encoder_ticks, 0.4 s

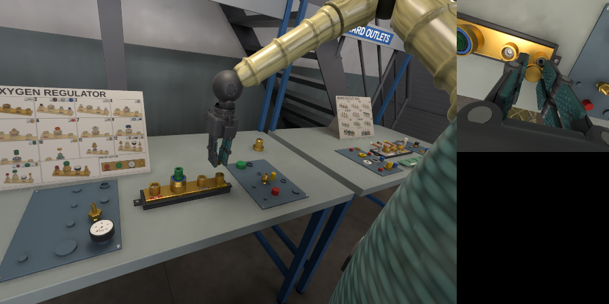R joints 129 30 39 117 -67 -53 75, 644 -125 1006, 0 0 -100, -19 -98 0, 24. Torso joints 699. Camera 181 255 1334, 66 -60 -45, -61 -78 14
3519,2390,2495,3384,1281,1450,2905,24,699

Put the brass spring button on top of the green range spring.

3499,2304,2561,3325,1336,1431,2933,14,700
